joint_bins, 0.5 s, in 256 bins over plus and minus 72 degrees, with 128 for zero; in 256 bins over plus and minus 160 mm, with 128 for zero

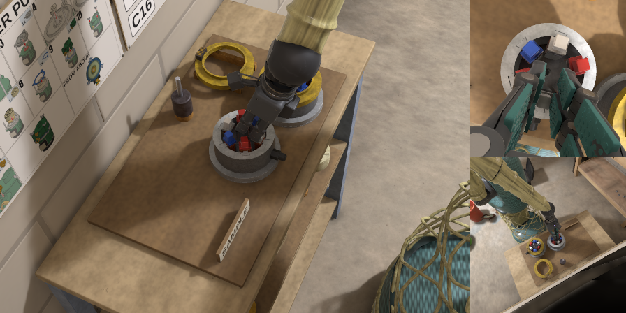R joints 149 1 30 126 -71 -30 105, 616 -25 124, 33 -10 -94, -29 -96 0, 17. Torso joints 558. Camera 489 718 1105, 13 -56 -82, -99 -15 -5

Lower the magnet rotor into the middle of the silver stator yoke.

127 138 128 119 137 117 113 75 127
